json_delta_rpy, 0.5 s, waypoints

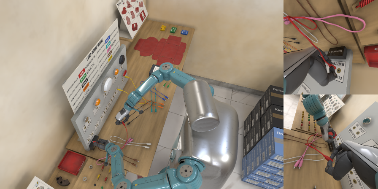R 511 -75 141, 0 0 -100, 68 74 0, 0, tips 18 36 105, 19 57 107, 7 45 63. L 642 94 102, 100 1 -5, 3 71 71, 1, tips 18 -35 106, 19 -56 108, 7 -45 63. Base. Camera 154 583 1329, 20 -61 -77, -95 -32 0

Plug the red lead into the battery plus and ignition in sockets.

{"right": {"position": {"x": 0.5, "y": -0.3, "z": -0.5}, "rotation": {"roll": 0.1, "pitch": -0.1, "yaw": -0.2}, "thumb": {"thumb_x": 1.7, "thumb_y": 12.4, "thumb_z": -7.3}, "index": {"index_x": 3.1, "index_y": -12.7, "index_z": -7.7}, "middle": {"middle_x": 0.0, "middle_y": -0.4, "middle_z": 0.2}}, "left": {"position": {"x": 8.4, "y": 0.3, "z": 0.0}, "rotation": {"roll": 0.1, "pitch": 0.1, "yaw": 0.0}, "grip": 0.00, "thumb": {"thumb_x": 0.7, "thumb_y": -7.1, "thumb_z": -3.0}, "index": {"index_x": 1.5, "index_y": 9.0, "index_z": -6.0}, "middle": {"middle_x": 0.0, "middle_y": -0.5, "middle_z": -1.5}}}
